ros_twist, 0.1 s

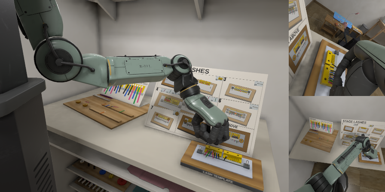R 133 -513 60, -1 -1 -100, -75 -67 2, 0, tips 22 47 128, 25 64 131, 8 53 80, -13 50 71. Base. Camera -353 -259 384, 94 -8 -32, -8 -100 3

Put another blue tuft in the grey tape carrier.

twist: {linear: {x: -0.110, y: -0.114, z: -0.006}, angular: {x: 0.01, y: -0.02, z: -0.07}}
gripper: {position: 0.000}
thumb: {thumb_x: 0.000, thumb_y: 0.000, thumb_z: 0.000}
index: {index_x: 0.000, index_y: 0.000, index_z: 0.000}
middle: {middle_x: 0.000, middle_y: 0.000, middle_z: 0.000}
ring: {ring_x: 0.000, ring_y: 0.000, ring_z: 0.000}
cmd_vel: {linear: {x: 0.000, y: 0.000}, angular: {z: 0.00}}
